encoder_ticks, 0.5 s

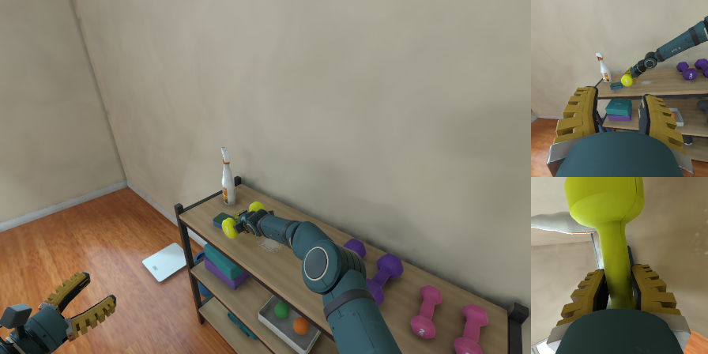R joints -5 78 16 46 124 -10 97, 860 47 80, 76 36 -55, -40 -41 -82, 28. L joints 48 10 2 140 99 73 -9, 438 316 248, 87 -49 0, -46 -81 -37, 55. Torso joints 110. Camera 102 -5 676, 88 -5 -47, -6 -100 0
1990,2933,2228,2576,3453,1938,3155,28,2598,2158,2073,3640,3170,2881,1944,55,110

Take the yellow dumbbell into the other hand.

2016,2770,2298,2805,3399,1875,3014,4,2528,2263,2117,3531,3139,2871,1764,52,110
